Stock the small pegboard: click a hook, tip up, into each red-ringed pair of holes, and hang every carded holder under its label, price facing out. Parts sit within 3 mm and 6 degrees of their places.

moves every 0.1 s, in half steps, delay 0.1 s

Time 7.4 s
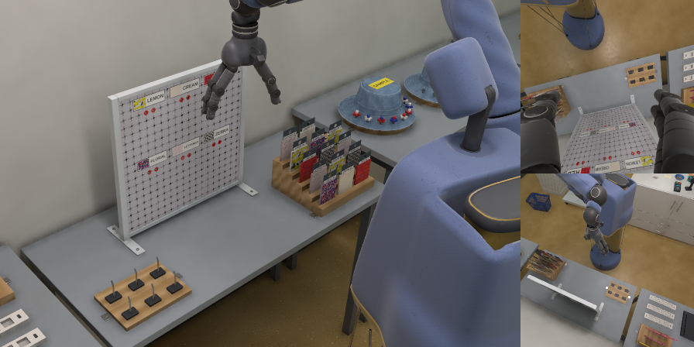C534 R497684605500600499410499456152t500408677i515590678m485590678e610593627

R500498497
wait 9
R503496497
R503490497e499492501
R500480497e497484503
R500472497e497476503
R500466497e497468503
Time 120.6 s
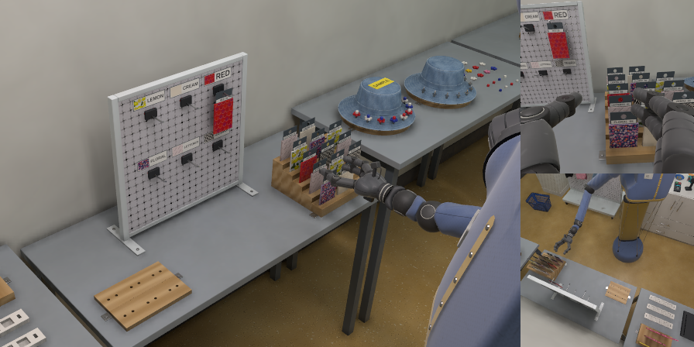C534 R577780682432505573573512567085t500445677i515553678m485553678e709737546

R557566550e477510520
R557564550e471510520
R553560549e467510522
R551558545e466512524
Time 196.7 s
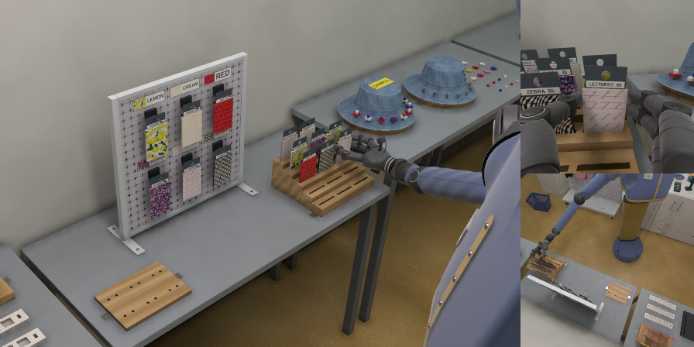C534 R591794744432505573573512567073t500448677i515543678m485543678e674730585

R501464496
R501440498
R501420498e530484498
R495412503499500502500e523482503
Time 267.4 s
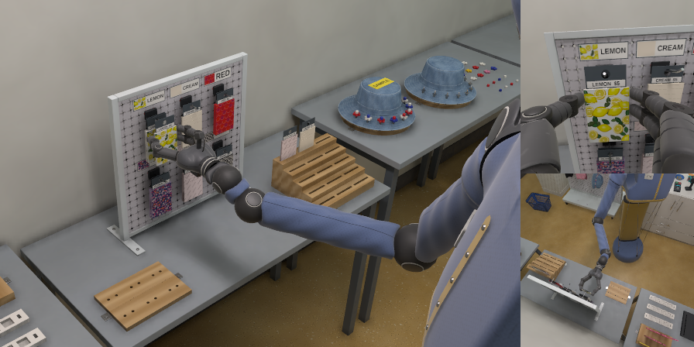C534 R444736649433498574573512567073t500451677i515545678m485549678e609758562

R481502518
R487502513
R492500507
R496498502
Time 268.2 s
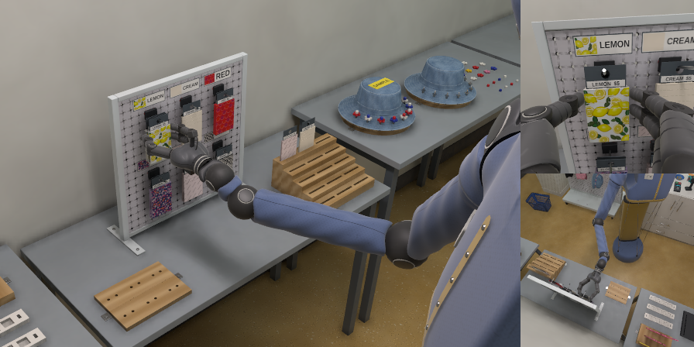C534 R440737652433498574573512567075t500451677i515546678m485549678e605757563

Rt500497500i500504500m500504500
Rt500496500i500505500m500505500
Rt500494500i500507500
hold
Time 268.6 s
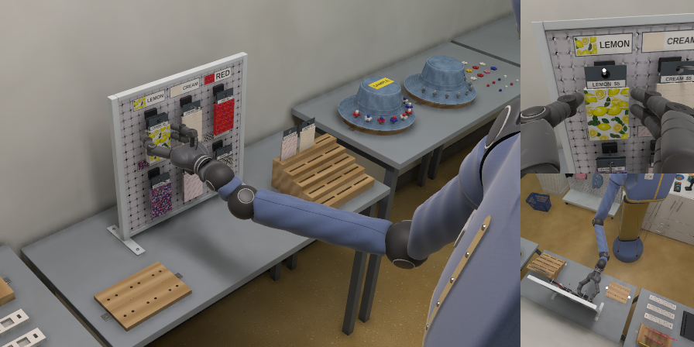C534 R440737652433498574573512567082t500447677i515550678m485553678e605757563

hold
Rt500499500
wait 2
R510494487
R521494476
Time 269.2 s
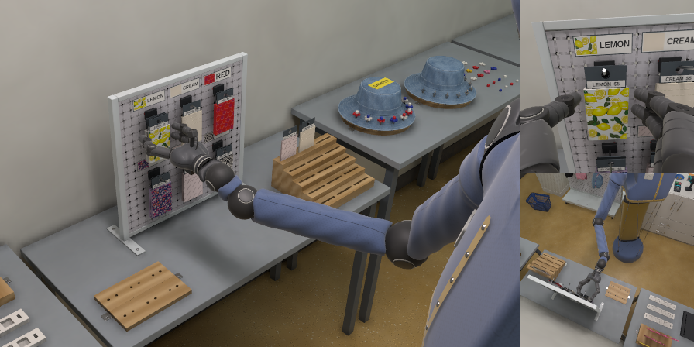C534 R441737652433498574573512567088t500444677i515554678m485554678e606758563

R538494461e538508494
R554492454e553510494
R570502473e567508499
R579512506e577500510
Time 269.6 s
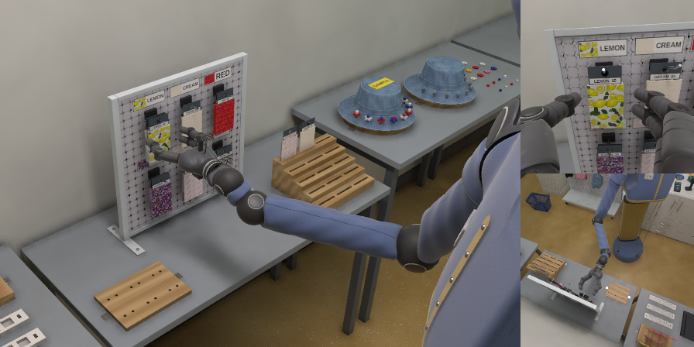C534 R450737644433498574573512567088t500444677i515554678m485554678e618760561

R581522536500500500500t500503500i500497500m500497500e579488519
R581528552498500499500t500502500i500499500m500498500e578482524
R581528559t500503500i500498500m500498500e576478527
R581528559500500497500t500501500i500500499
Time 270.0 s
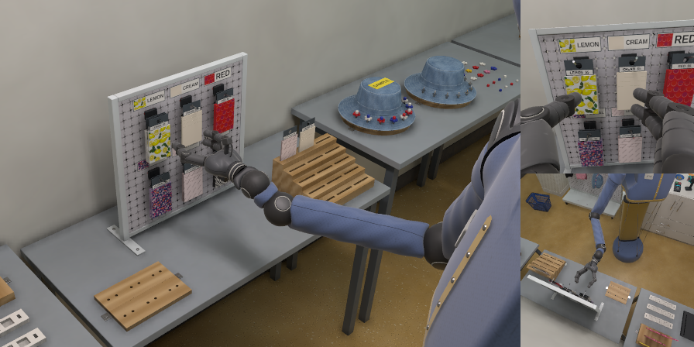C534 R468743654433499574573512567085t500445677i515553678m485553678e635757566

R580526561i500500499
R580526561498500499500i500501500e567474522
R581526559e565470524
R582528560497500498500i500500501e562470521
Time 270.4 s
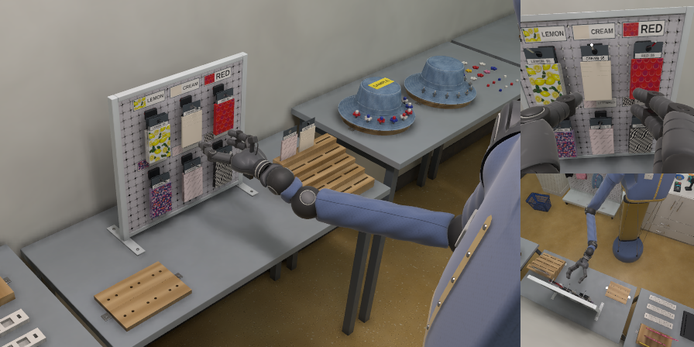C534 R485749668432501574573512567084t500446677i515553678m485553678e651751571

R581528562e558470518
R580526561498500499500e552472515
R580526561498500499500e549472516
R581528559e546472516
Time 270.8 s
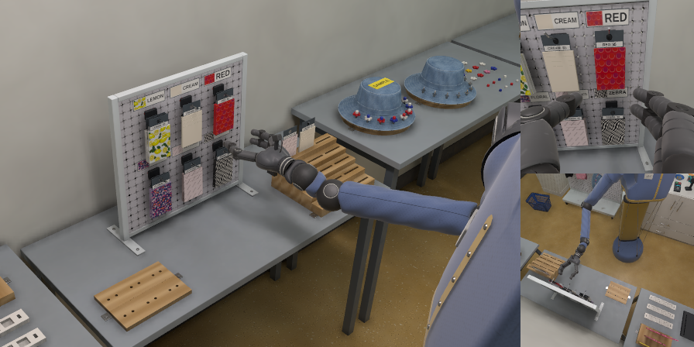C534 R501756680432502573573512567084t500446677i515553678m485553678e661746573

R580526561498500499500e540472514
R580528561e535474510
R580528561500502497500e530474511
R580530561e526478513
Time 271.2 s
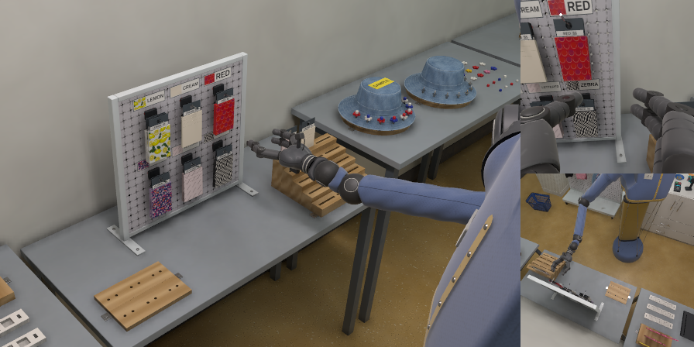C534 R518762694432504573573512568084t500446677i515553678m485553678e671740576

R577532564498500499500e518482512
R573532566e508486512
R574534564e501486511
R574536564e494490513
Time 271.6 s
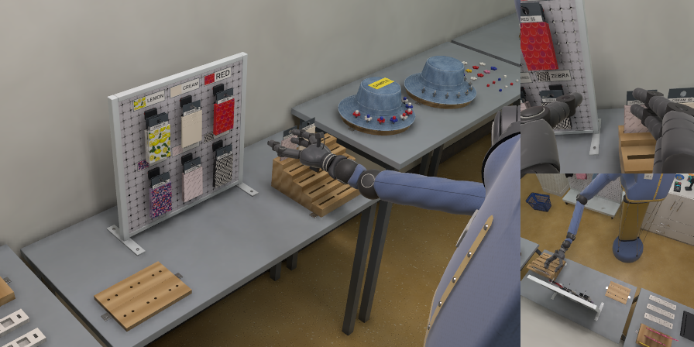C534 R537772711432505573573512568084t500446677i515553678m485553678e677734579

R572536564e488492516
R572534564e484494518
R568532562e478494518
R565530557e474496517
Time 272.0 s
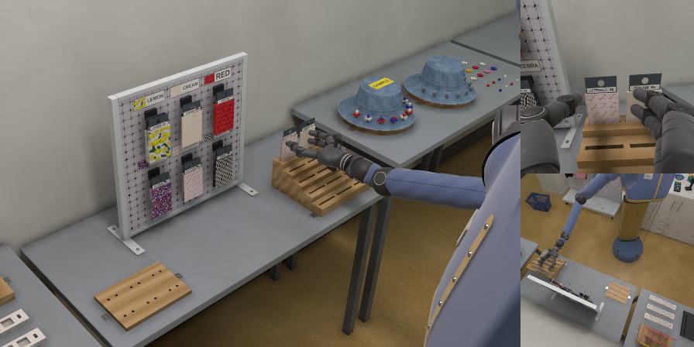C534 R553780726431505573573512568084t500446677i515553678m485553678e675732583

R555524546e472498516
R541516535e473500515
R528510522e476500511
R516502512
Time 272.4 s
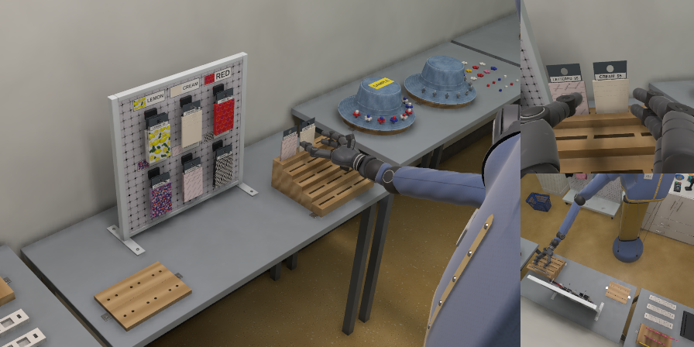C534 R564786736432505573573512568084t500446677i515553678m485553678e672731585

R508498503
hold
hold
hold
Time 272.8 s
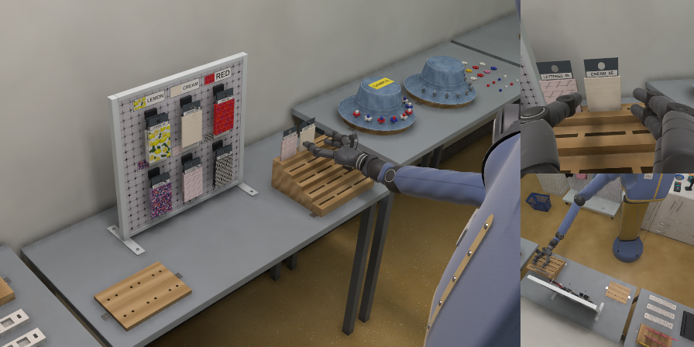C534 R565787737432505573573512567084t500446677i515553678m485553678e671731585

hold
R496494505
R489494514
R481492521500502500500
R477492523
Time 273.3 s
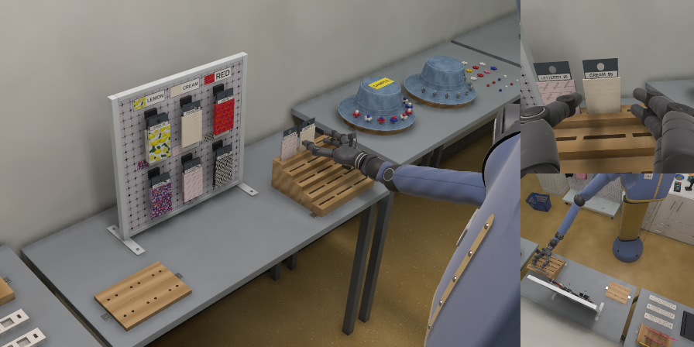C534 R563787740432505573573512567084t500446677i515553678m485553678e667731587

R482494516
R490492510
R496488505
R499486504
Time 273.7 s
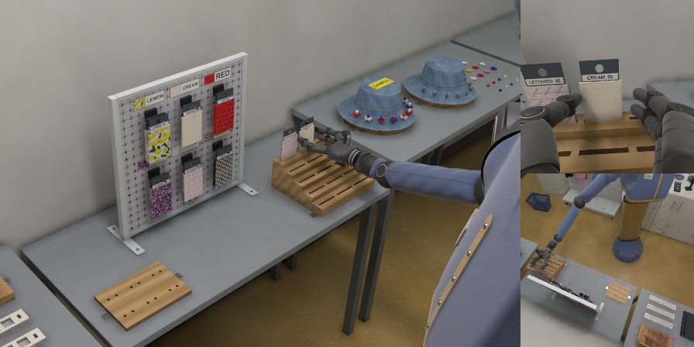C534 R560786744432505574574512567084t500446677i515553678m485553678e663731589

R499486504
R496486505
R493488505
R493490505
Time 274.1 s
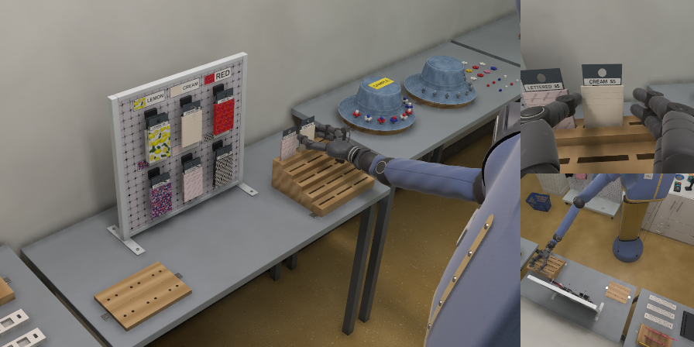C534 R559784745432505573573512567085t500445677i515553678m485553678e662730590

R496492502
hold
hold
hold
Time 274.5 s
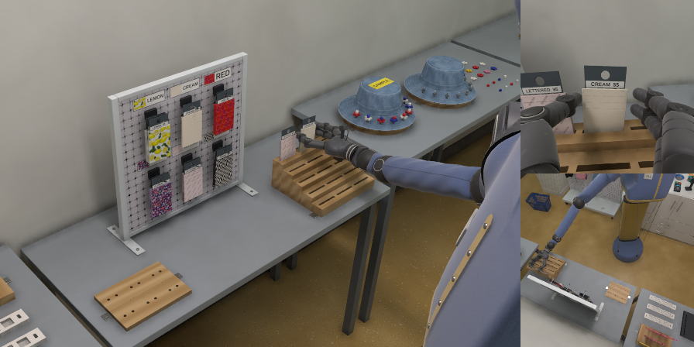C534 R558784746433505574574512567084t500446677i515553678m485553678e661730590

hold
hold
Rt500505500i500495500m500495500
hold
Rt500500499m500495500
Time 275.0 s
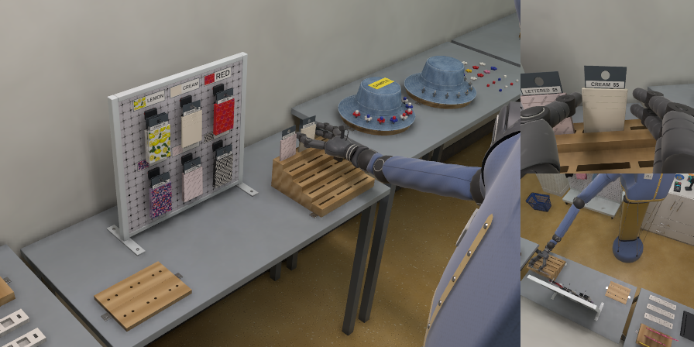C534 R558784746433505574574512567081t500448677i515551678m485551678e661730590

Rt500498500i500495500m500495500
Ri500495500m500495500
Ri500495500m500495500
Ri500495500m500495500
